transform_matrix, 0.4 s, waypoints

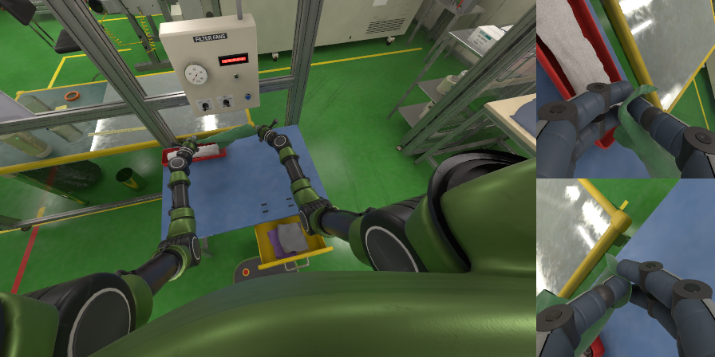R 765 -141 985, 74 0 -67, -48 -70 -53, 0, tips 0 -4 146, 12 2 147, -12 6 147. L 765 213 985, 74 1 -67, 58 -50 64, 0, tips 0 7 145, 12 -3 147, -12 -6 147. Base. Camera 98 -15 1734, 45 -11 -89, -23 -97 0
right matrix: 0.469 -0.477 0.744 0.765 -0.716 -0.698 0.004 -0.141 0.517 -0.534 -0.668 0.985; gripper: 0.000; thumb: 0.000 -0.004 0.146; index: 0.012 0.002 0.147; middle: -0.012 0.006 0.147
left matrix: 0.328 0.582 0.744 0.765 0.868 -0.496 0.005 0.213 0.372 0.644 -0.668 0.985; gripper: 0.000; thumb: 0.000 0.007 0.145; index: 0.012 -0.003 0.147; middle: -0.012 -0.006 0.147
base: 0.000 0.000 0.000

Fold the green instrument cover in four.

right matrix: 0.473 -0.482 0.738 0.752 -0.717 -0.697 0.004 -0.142 0.512 -0.531 -0.675 0.954; thumb: 0.000 0.019 0.133; index: 0.012 -0.016 0.137; middle: -0.012 -0.011 0.139
left matrix: 0.331 0.588 0.738 0.751 0.867 -0.497 0.007 0.213 0.371 0.638 -0.675 0.954; thumb: 0.000 -0.015 0.133; index: 0.012 0.015 0.138; middle: -0.012 0.012 0.138
